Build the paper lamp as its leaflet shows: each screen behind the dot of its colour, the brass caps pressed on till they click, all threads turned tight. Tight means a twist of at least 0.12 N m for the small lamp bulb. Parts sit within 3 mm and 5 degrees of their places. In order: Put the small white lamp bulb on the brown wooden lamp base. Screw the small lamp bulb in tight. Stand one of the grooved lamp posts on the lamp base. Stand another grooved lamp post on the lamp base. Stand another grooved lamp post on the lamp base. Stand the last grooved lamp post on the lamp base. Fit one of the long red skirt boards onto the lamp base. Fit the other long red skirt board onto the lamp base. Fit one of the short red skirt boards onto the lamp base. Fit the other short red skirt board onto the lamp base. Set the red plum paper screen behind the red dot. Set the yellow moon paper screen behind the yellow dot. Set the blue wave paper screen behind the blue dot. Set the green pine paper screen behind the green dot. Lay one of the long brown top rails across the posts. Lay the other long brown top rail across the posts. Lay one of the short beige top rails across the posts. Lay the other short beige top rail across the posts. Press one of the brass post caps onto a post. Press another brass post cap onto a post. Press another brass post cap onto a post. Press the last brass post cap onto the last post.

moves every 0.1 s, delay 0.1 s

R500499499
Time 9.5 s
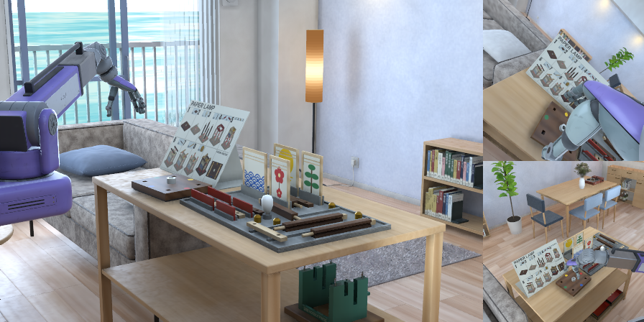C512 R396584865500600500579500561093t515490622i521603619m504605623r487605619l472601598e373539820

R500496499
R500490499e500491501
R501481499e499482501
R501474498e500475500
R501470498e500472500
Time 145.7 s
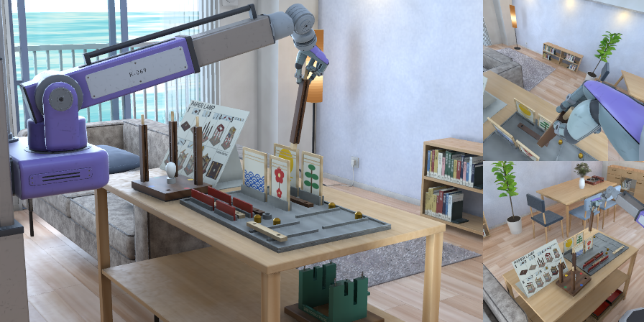C512 R543549787475591531578500563015t514531622i523560622m506563623r492530568l483531561e514511741

hold
hold
R498499499
hold
hold
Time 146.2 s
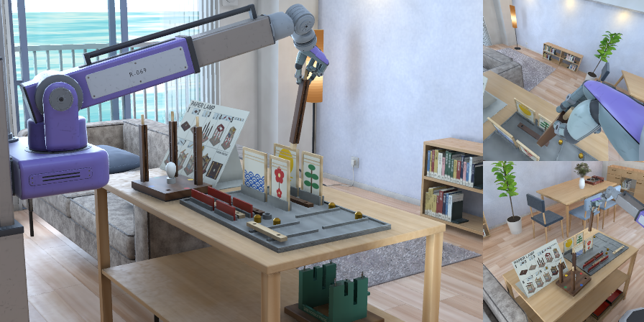C512 R543550787474591531577500563015t514531622i523560622m506563623r492530568l483531561e514511741

hold
B500499500
B503493500
B509482500
B516469501
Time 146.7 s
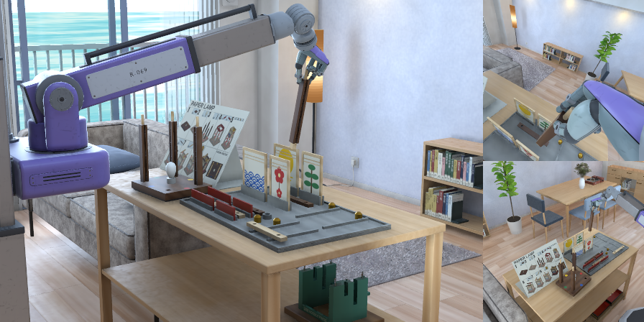C512 R544549786475592531577500563015t514531622i523560622m506563623r492530568l483531561e515511740

B521458501
Rt501504499i500501500r500500499 B525451501
Rr499500500l501500502 B527447501
B526447501
Rt500504499r500500501 B525449501
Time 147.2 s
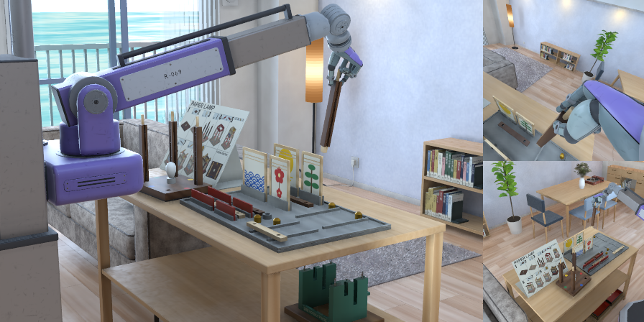C512 R568550772474591531577500563016t515531622i523561622m506563623r492530569l483530562e537511728

B522456501
B518466501
B512478501
R497498501500500500500 B505490500
hold
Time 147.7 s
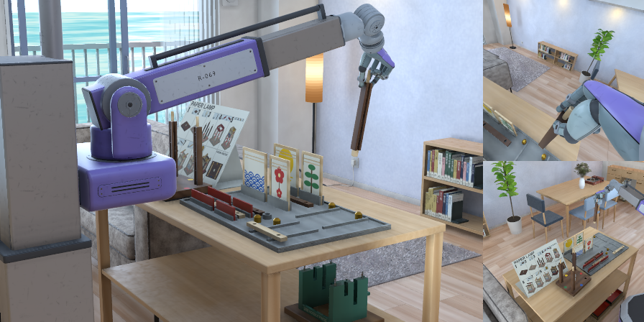C512 R586550762474591531577500564016t515531622i524561623m506563623r492530570l483530562e556511717

hold
hold
hold
hold
hold
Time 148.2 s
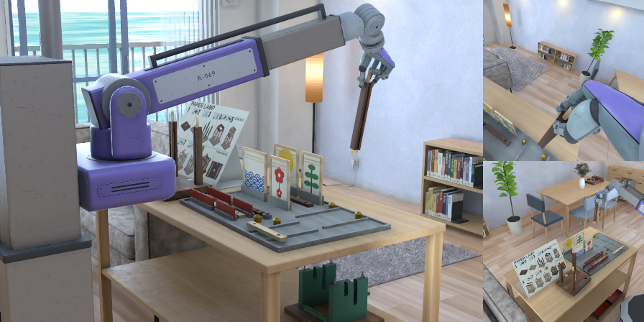C512 R586550762474591531577500564016t515531622i524561623m506563623r492530570l483530562e557511717

R484498506500495499500
R469498513499490499500
R456497519499486498500
R452496520499484498500
R449496521499483498500t499505499i500498500
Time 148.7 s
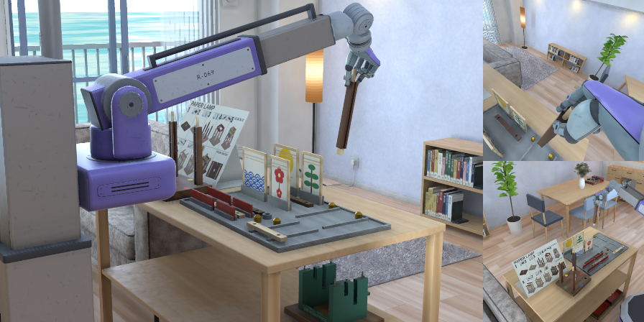C512 R574549768472592527568499574016t515531622i524561623m506563623r492530570l483530562e551511720

R447497523498482498500t499505498r499500498
R445497524499482498500t499506498
R445498524499481498500r500500497l501501500
R445500523499481498500
R445502523499481498500
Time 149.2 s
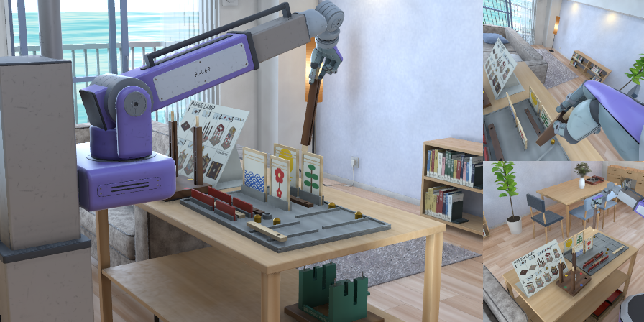C512 R548549779470594515543499590015t514531622i524560622m506563623r492530569l483531562e535510730

R445506523500482499500
R447509523500482499500
R447513523500482498500
R447514523500483498500
R447516522500483498500
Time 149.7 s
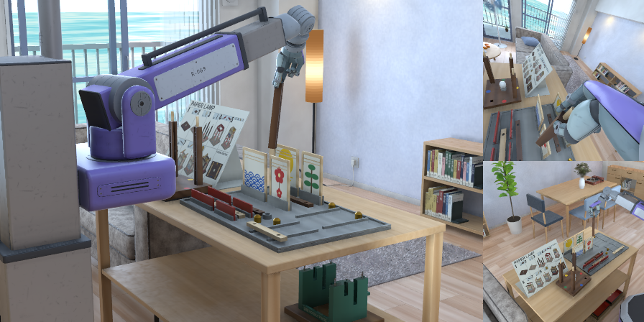C512 R521553790470595505513499599015t514531622i524560622m506563623r492530569l483531561e520513742

R448516522500483498500
R448515522501482498500
R448515522501482498500
R448515521501483498500
R447516522501483498500
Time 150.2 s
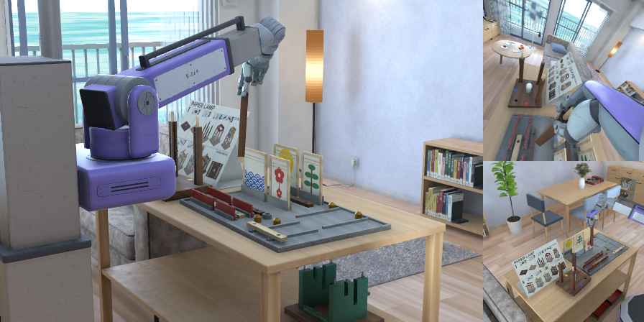C512 R496562801474597497484499599015t514531622i524560622m506563623r492530569l483531561e503519755

R447516522501483498500
R447516522501483498500
R448515522502483498500
R448515522502482499500
R448516522502482499500
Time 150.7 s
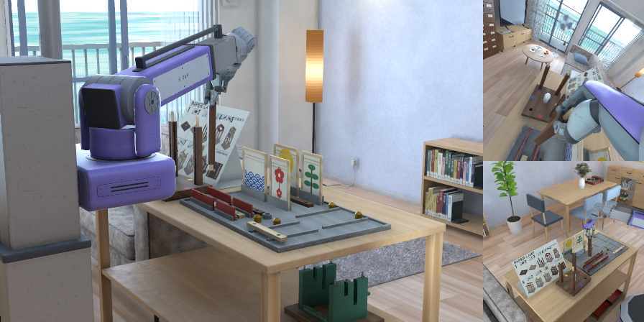C512 R470570812480598492456499590015t514531622i524560622m506563623r492530569l483531561e486526769

R448516521502483499500
R448516521502483498500
R450516520502484498500t501505499l501500500
R455517519502486499500
R463519515502488500500
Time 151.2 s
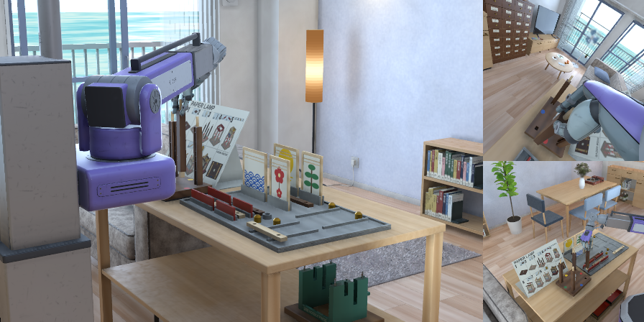C512 R445579823486598489432499573015t515531622i524560622m506563623r492530569l483531561e467532785

R473521511502491500500
R483521506501494500500
R492514502
R497505500
hold
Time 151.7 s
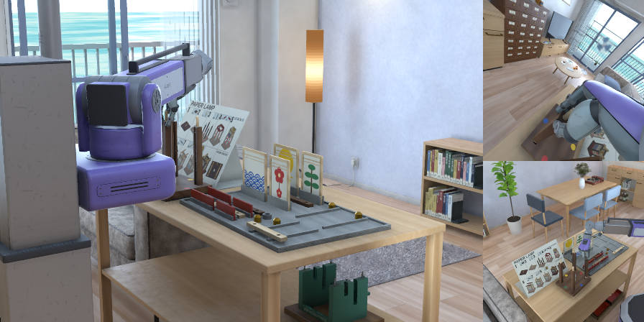C512 R434588827488599489424498565015t515531622i524560622m506563623r492530568l483531561e458540793

Rt499504499r499500500l500500502
hold
hold
Ri499500500l501501502
hold
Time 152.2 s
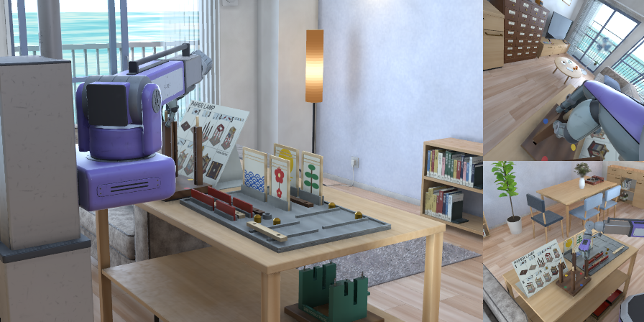C512 R434588827488599489424498565015t515531622i524559622m506563623r492530569l482531562e458541793

R502498499
hold
hold
hold
hold
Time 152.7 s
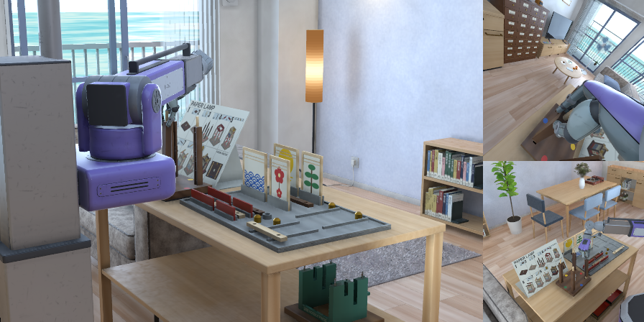C512 R435588827488599489424498565015t515531622i523560622m506563623r492530570l482531563e459541793

hold
hold
R500502497502501499500
R500504495504501498500
R500503495504501498500
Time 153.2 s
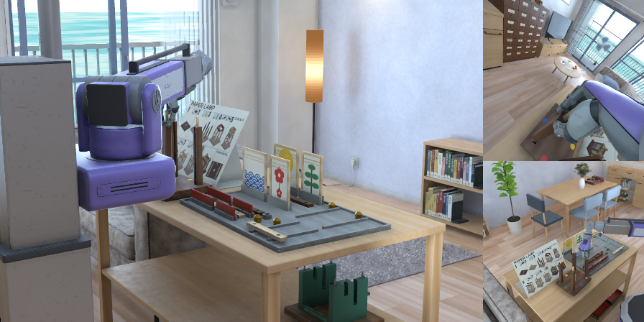C512 R435588827488599491424497565015t515531622i523560622m506563623r492530570l482531563e459541792

R500501497
hold
hold
hold
hold
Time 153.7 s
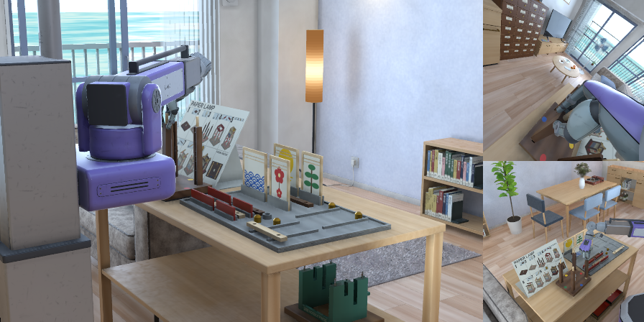C512 R435589826490599493425497566015t515531622i523560622m506563623r492530570l482531563e458542789

hold
hold
R502499501
R505500502
hold
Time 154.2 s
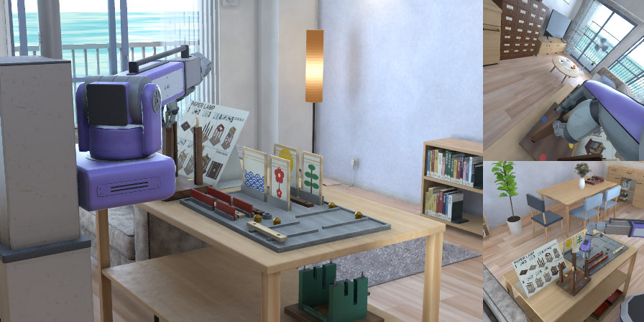C512 R435589827490599493425497566015t515531622i523560622m506563623r492530570l482531563e458542789

hold
hold
hold
hold
hold
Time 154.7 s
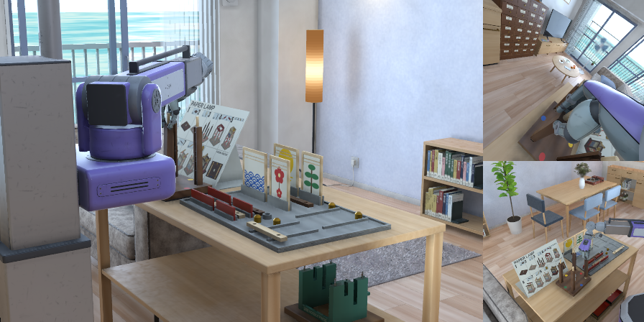C512 R436590827490599493425497566015t515531622i523560622m506563623r492530570l482531563e459542790

hold
R498499497
R498500497
R498501497
R500501499
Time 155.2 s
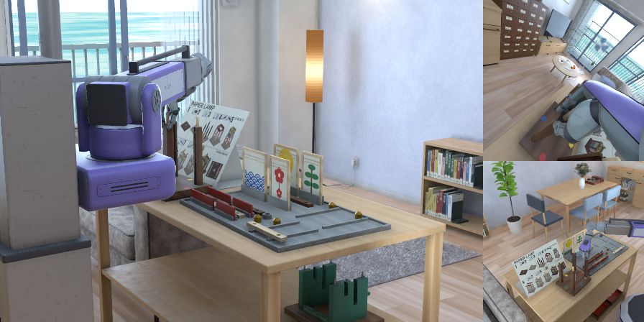C512 R435590826490599493425497566015t515531622i523560622m506563623r492530570l482531563e458542790

R500502499
R500503499
R500499499
Rt499505498i501500500r500500499l501500501
hold
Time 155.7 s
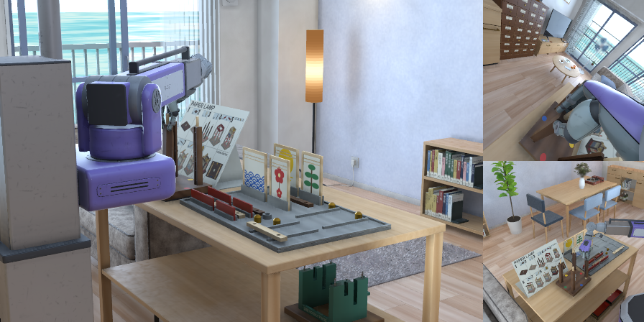C512 R435590826490599493425497566015t515531622i523560622m506562623r492530570l482531563e458543790

hold
hold
hold
Rt499504499m500496498
R501497499
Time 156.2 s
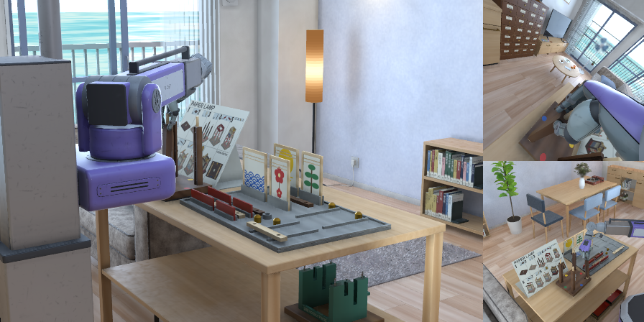C512 R435590826490599493425497566015t514531622i524560622m506563623r492530570l483531563e458543790

R501495499t500504499
hold
R500497498
hold
hold
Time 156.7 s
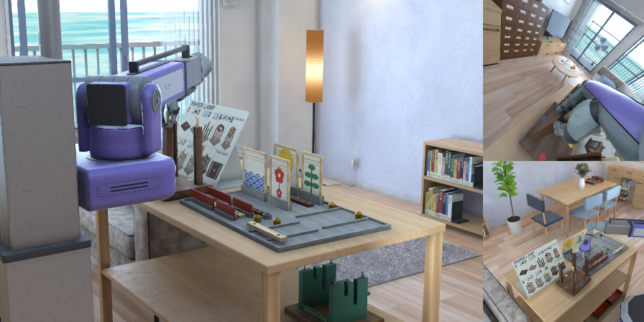C512 R436589826490599493425497566016t514531622i524560622m506563623r492530570l483531563e458542790

hold
hold
hold
hold
R499499499501501499500
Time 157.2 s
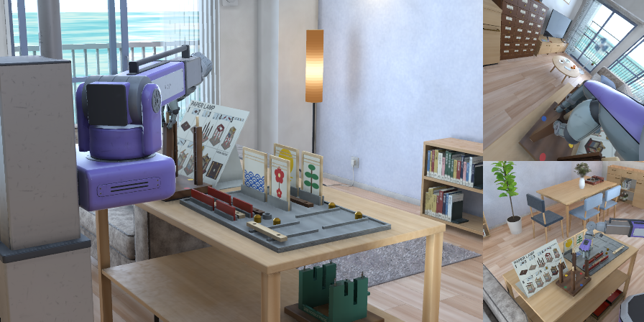C512 R436589826490599493425497566016t514530622i524560622m506563623r492530570l483531563e458542789

R498499499502502498500
R498499498503503498500
R498499498503503498500
hold
R500499499501501499500
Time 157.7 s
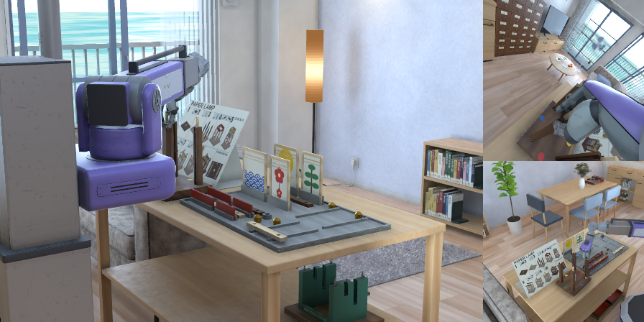C512 R435589826492600497427497568016t514531622i524560622m506563623r492530570l483531563e456542787

hold
hold
hold
hold
hold
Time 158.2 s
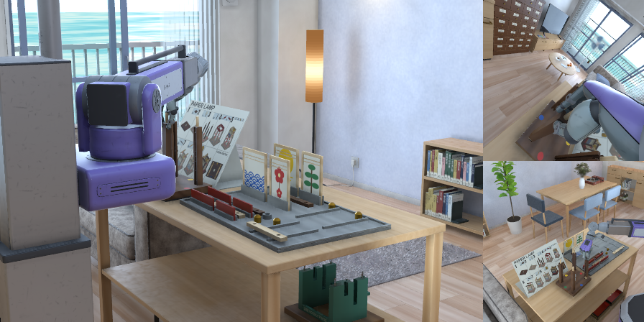C512 R435589826493600497427497569016t514530622i524560622m506563623r492530570l483531563e456542786

hold
hold
R501501500
R502502501
R502502501
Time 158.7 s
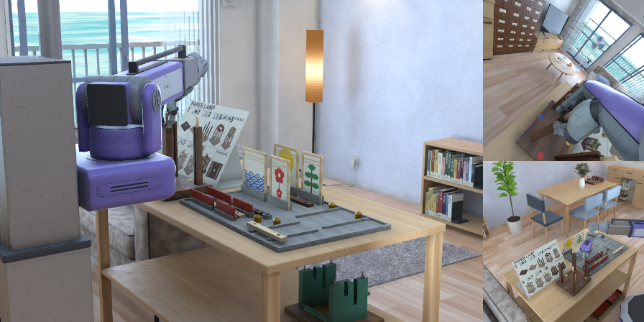C512 R435590826493600497427497569016t514530622i524560622m506563623r492530570l483531563e456542787

R501501500
R500502499
R500503498
R500503498
R500504498
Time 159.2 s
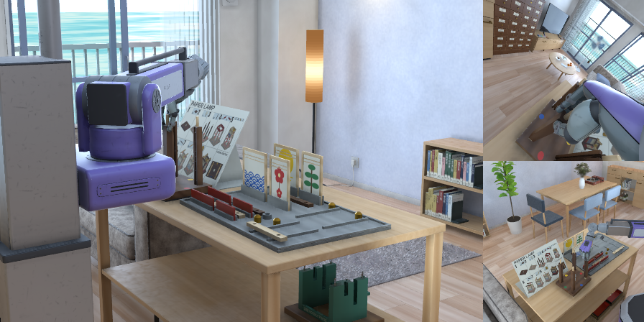C512 R435592827493600497427497569016t514530622i524560622m506563623r492530570l483531563e456543787

R499505498
R499505497
R499505497
R499505497
R499504498
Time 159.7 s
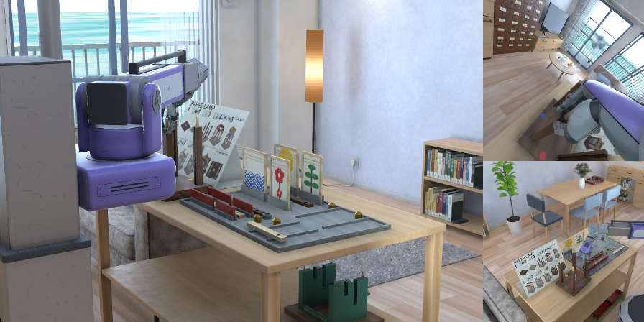C512 R435594826493600497427497569016t514530622i524560622m506563623r492530570l483531563e456546786

R500503499
R501503499
R501503499
R500498499
hold
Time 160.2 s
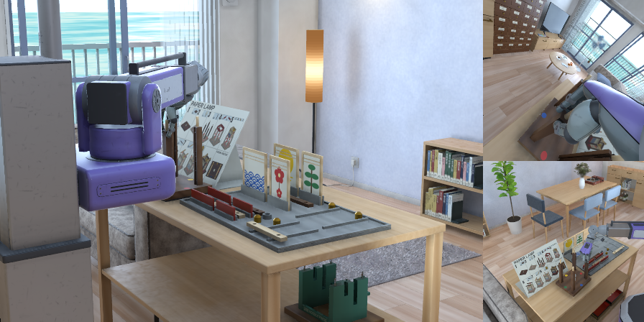C512 R435596826493600497427497569015t514531622i524560622m506562623r492530570l483531563e456547786

hold
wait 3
Rt501503499m500498499r500500499
Rt500501500m500499500r500500499l500500501
Rt500499500m500501500r499500500l500500499
Ri500501500r499500500l501500500
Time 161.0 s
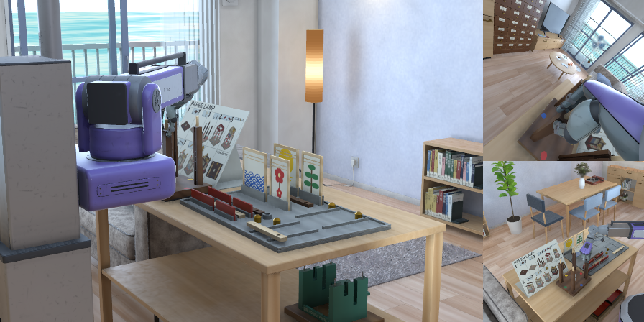C512 R435596826493600497427497569016t515530622i524560622m506563623r492530570l482531563e456547786

Rt500499500m500501500r501500500l501500500
Rt500499500i500502501m500501500r501500500
Rt500497500i500504501m500503500
Rt500494500i500511501m500507500r499500502l500500502
Rt500493500i500513501m500508500r499501503
Ri500510500l500500502
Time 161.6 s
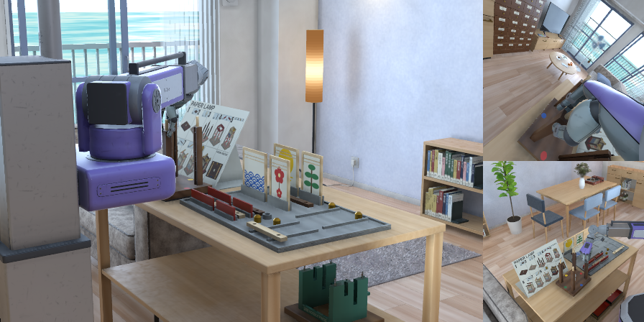C512 R435596826493600497427497569028t515525622i524568624m506569623r492530572l482531563e456547786

Rt500498500i500505500r500501503l500501502
Ri500501499r500501503l500501502
Rl500501502
Ri500498499r500500503l500501505
Rl500501505
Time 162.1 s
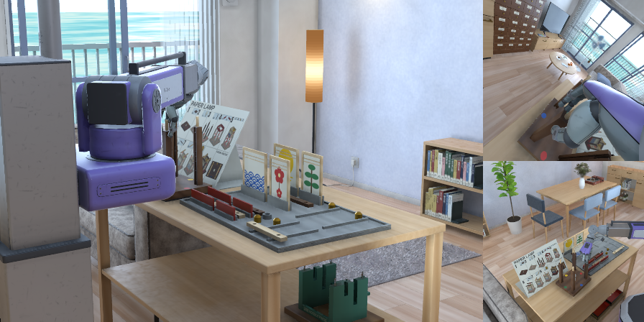C512 R435596826493600497427497569037t515522622i524574623m506573623r492532576l482532566e456547786

hold
hold
R501486499
R503471499500501500500
R505461499500503500500
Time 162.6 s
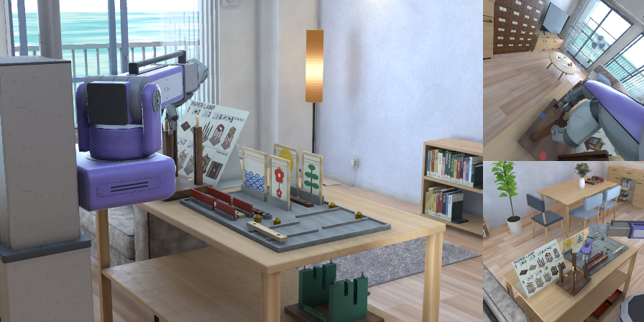C512 R435593826493600497427497569036t515522622i524573623m506573623r492531578l482532570e456546786

R506460498500505500500t500502500i500499500m500498500
R508464497500509500500t500506500i500495500m500495500
R511471496501513500500m500495500
R513482495501516499500t500505500i500495500m500495500
R514491494500518499500t500501500i500499500m500499500
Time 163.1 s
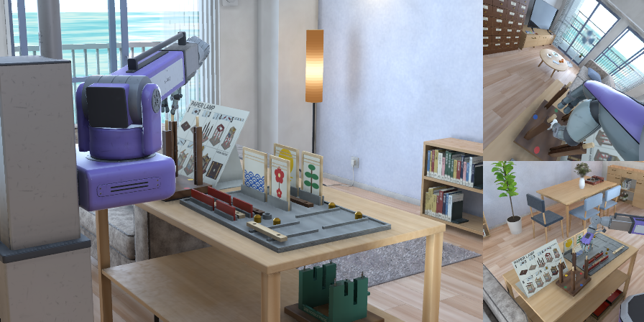C512 R439576825493600499438496578026t515527622i524569623m506568623r492531578l482532570e457531783

R515499494500519499500t501506498i499497499m500497499r500499497l501500499
R515505494500520499500t500501500i500499500m500498500r500500499l500500501
R515511494500520499500t500502500m500499500l500500501
R515516494500520499500t500503499i500498500m500498499r500499497l501500498
R515520494500519499500t500500501i500500501m501500500r499500500l500500501
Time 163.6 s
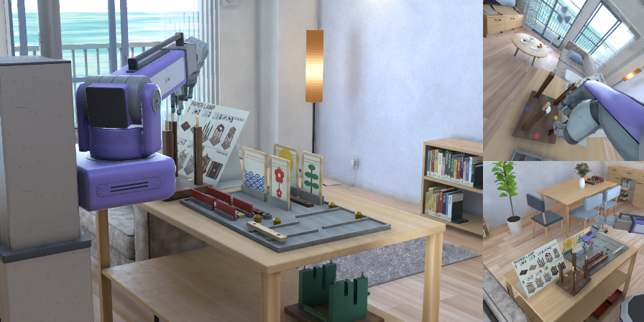C512 R446578823494600501467497594021t515530622i524566623m506565623r492531578l482532570e456532774

R515522494500520498500t500501500m500499500
R515524493500520498500t500504499i500498500m500498500r500500498l501500499
R515525494500520499500t500499500i500499499m500500501r500500501l501501501
R515527494500520499500i500499500
R515526494500519499500m500502500r500500501
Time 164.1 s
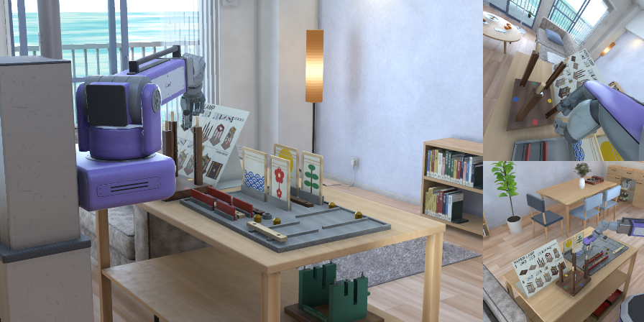C512 R454590821495600502500498600017t515532621i524564623m506564623r491531578l482532569e454541768

R515526494500519498500
R515526494499520498500
R515526494499520498500i500501500
R515527494499520499500
R515526495499520499500
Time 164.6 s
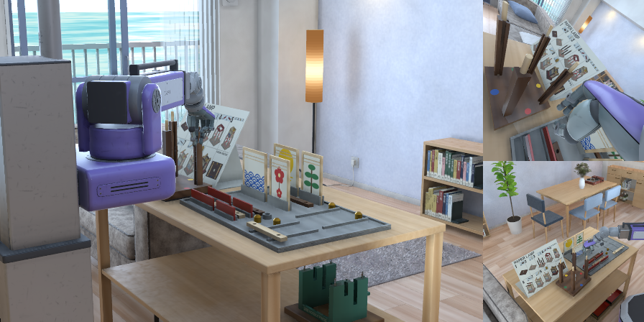C512 R461603818498600502533499594020t515530622i524565623m506565623r491531579l482532570e451551765

R515526495499520499500
R515526494499520499500
R515527494499520499500
R515527494499520499500
R514526495499519499500
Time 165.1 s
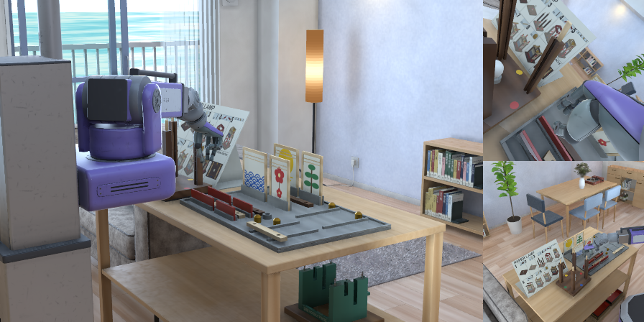C512 R469616816499600501563500578020t515530622i524566623m506565623r491531579l482532570e450562766

R513526495499517499500
R511526496499515499500
R509526497499512499500
R506524497499508499500
R503515498500504500500
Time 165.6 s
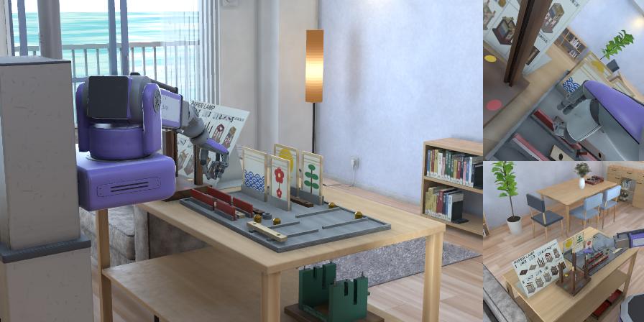C512 R474630815500600500580500560020t515530622i524566623m506565623r491531579l482532570e449573770

hold
hold
hold
hold
hold
R501499499
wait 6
R500508499
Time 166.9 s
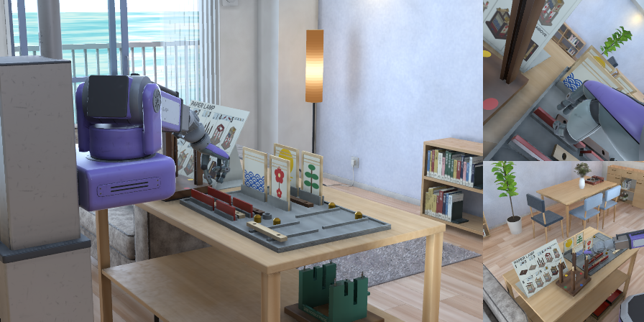C512 R475632814500600500582500558020t515530622i524566623m506565623r491531579l482532570e450576771

R500517499
R500522499
R500520499
R500512499
hold
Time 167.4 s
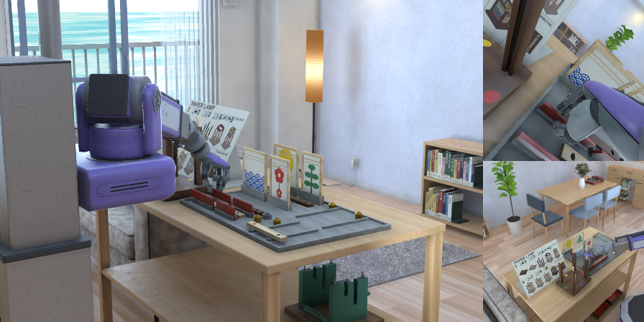C512 R475641814500600500582500558020t515530622i524566623m506565623r491531579l482532570e450582771

hold
Rt500502500i500495499m500499500
Rt500505500i500492499m500496500
Ri500494499
Rt500505500m500496500
Rt500504500i500497499m500496500
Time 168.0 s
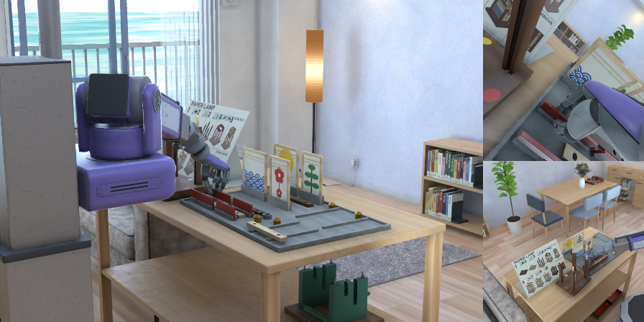C512 R475641814500600500582500558012t515534622i524559622m506562623r491531579l482532570e450584771

Rt500504500i500496499m500496500
Rt500504500m500496500
Rt500499500i500506501m500496500
Rm500496500
hold
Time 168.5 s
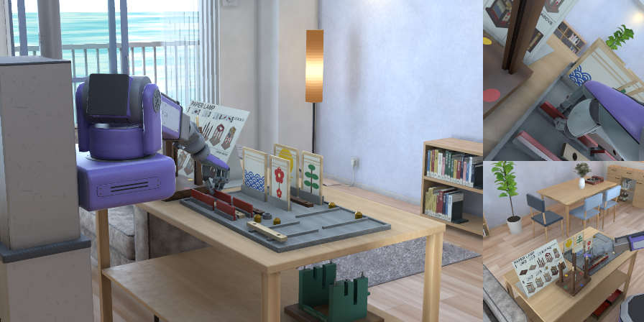C512 R475641814500600500582500558005t515538622i524558622m506557623r491531579l482532570e450584771

Rt500506498i499500500m500499499r500500499
Rt501511496i499496499m500498498r500499496l501499497
Rt501514495i499494499m499496497
Rt501510496m499493496r500499496l502499496
Rt501508497m499492496r500499496l502500496
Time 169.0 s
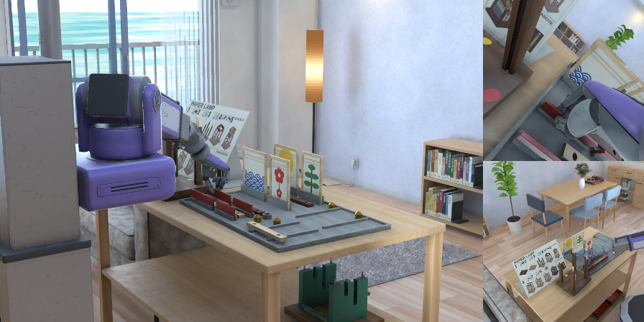C512 R475641814500600500582500558003t515540621i523559622m506557623r491531576l482532568e450584771

Rr500499496l502500496
Rr500499496l501499496
Rt501509497m500492497r500499496l500499496
Rt501507498m500495499r500499496l500499496
Rt500506498i500499500r500499496
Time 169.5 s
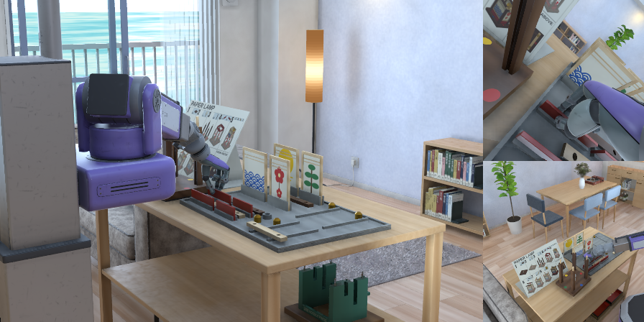C512 R475641814500600500582500558002t515540621i523558622m506556622r492529571l484530562e450584771

Rt500505498m500496498r500499496l501501498
Ri500499500m500495497r500500496
Rt500504498i501500500l500501500
Rt500504499i500501500r500501498l500500501
Rm499495498l500500502
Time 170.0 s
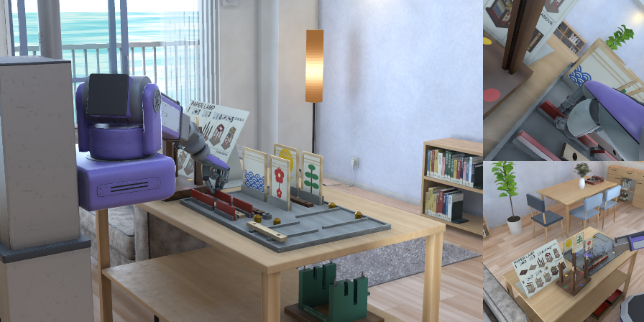C512 R475641814500600500582500558003t515540621i523559622m507556623r492528567l484531558e450584771

R500497499m499496498
R501488499l500500502
R502476498i500499500r500501499l500500502
R505466496499500500500r500501500
R509461494499500501500m500495499l501500502
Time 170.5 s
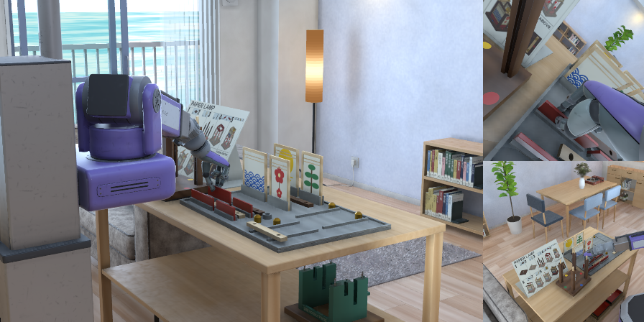C512 R475637814500600500582500558003t515540622i523559622m506557622r492529567l483531559e450580771

R514457491499499502500
R519454487498498502500
R524453484498498502500
R527454483497498503500
R528455482497498503500
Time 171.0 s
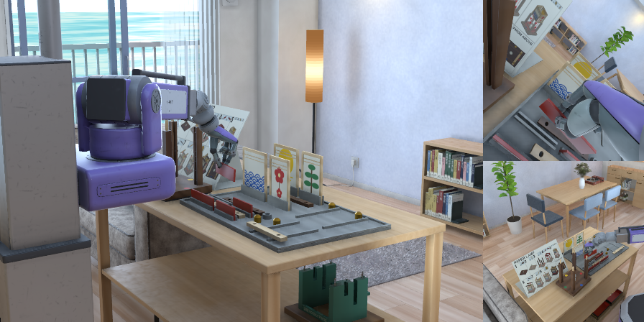C512 R482616809497600498580503559003t515539622i523559622m506556623r492530568l483531560e457562767

R529455481497497503500
R529455481497497503500
R529455481497497503500
R529454481497498503500
R529455481497498503500
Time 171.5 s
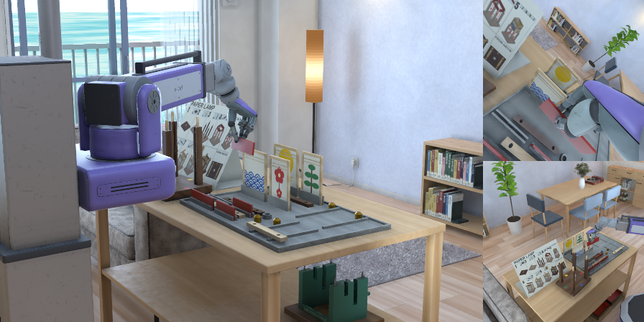C512 R496594801492599493577511563003t515539622i523559622m506555623r492530568l483531560e471543761

R528457482497498503500
R527459483497498503500
R525461484497498502500
R521467486498498502500
R513479491
